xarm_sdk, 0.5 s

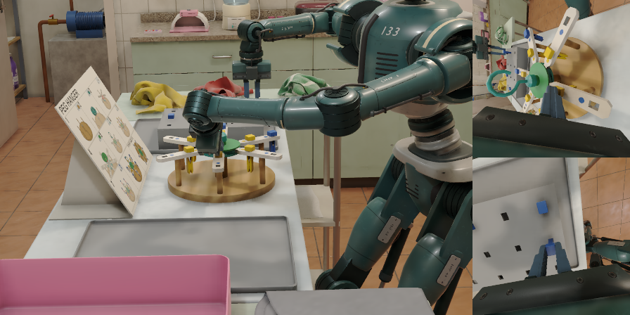R 254 -484 108, 0 -1 -100, -94 34 0, 17. L 496 -69 129, -40 -65 -65, 33 56 -76, 0. Base. Camera 1038 1613 697, -31 -89 -32, -94 34 -3
right.set_servo_cartesian([254.2, -484.4, 108.4, -179.9, -0.6, -109.8])
right.set_gripper_position(130)
left.set_servo_cartesian([496.5, -69.1, 129.4, -130.3, -0.6, 148.8])
left.set_gripper_position(0)
base.move(0.0, 0.0, 0.0)

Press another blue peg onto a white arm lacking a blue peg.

right.set_servo_cartesian([270.6, -425.2, 196.2, -179.9, -0.9, -101.9])
right.set_gripper_position(0)
left.set_servo_cartesian([496.4, -69.0, 129.6, -130.3, -0.6, 148.8])
left.set_gripper_position(1)
base.move(0.0, 0.2, 0.0)
